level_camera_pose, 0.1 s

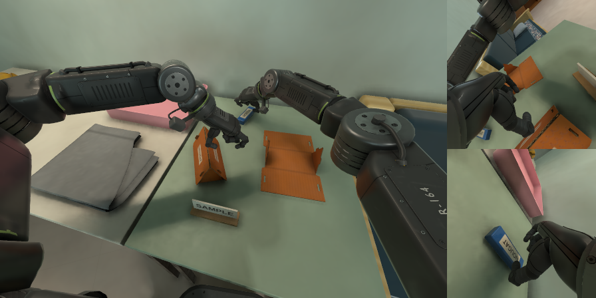R 96 396 598, 14 92 36, -86 -6 51, 28, tips 13 11 91, 13 68 92, 5 37 62, -8 34 55, -18 33 50. L 7 329 314, 1 100 0, -100 1 2, 29, tips 13 -11 91, 13 -68 91, 5 -37 63, -8 -34 56, -18 -33 50. Base. Camera 435, 0 72 69, 100 0 0
R524599399514592536414494551028t500500500i500500500m500500500r500500500l500500500 L502582329501600500400501502029t500500500i500500500m500500500r500500500l500500500 B500500500

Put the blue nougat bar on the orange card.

R524603400514592536414494551029t500499500i499500500r500500499 Li500500501
